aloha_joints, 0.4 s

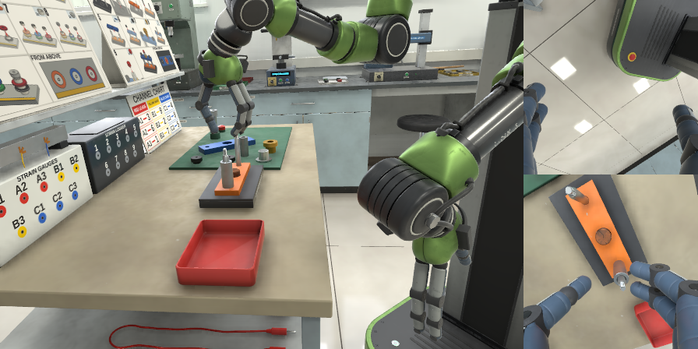R joints 2 11 99 -34 -87 -125, 561 -296 951, 0 0 -100, -48 88 0, 39, tips 0 -29 145, 12 28 147, -12 27 146. L joints -13 27 32 16 -114 25, 418 115 740, -30 7 -95, -94 -19 28, 126, tips 0 75 145, 12 -74 147, -12 -74 147. Torso joints 716. Base. Camera 884 341 1114, -50 -79 -36, -83 55 -5
[-0.226, 0.480, 0.553, 0.279, -1.981, 0.436, 1.00, 0.000, 0.075, 0.145, 0.012, -0.074, 0.147, -0.012, -0.074, 0.147, 0.029, 0.192, 1.722, -0.586, -1.520, -2.189, 0.31, 0.000, -0.029, 0.145, 0.012, 0.028, 0.147, -0.012, 0.027, 0.146, 0.716, 0.000, 0.000, 0.000]

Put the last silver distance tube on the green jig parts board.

[-0.226, 0.478, 0.556, 0.279, -1.983, 0.437, 1.00, 0.000, 0.075, 0.145, 0.012, -0.074, 0.147, -0.012, -0.074, 0.147, -0.031, 0.236, 1.636, -0.608, -1.515, -2.114, 0.31, 0.000, -0.029, 0.145, 0.012, 0.029, 0.146, -0.012, 0.027, 0.146, 0.716, 0.000, 0.000, 0.000]
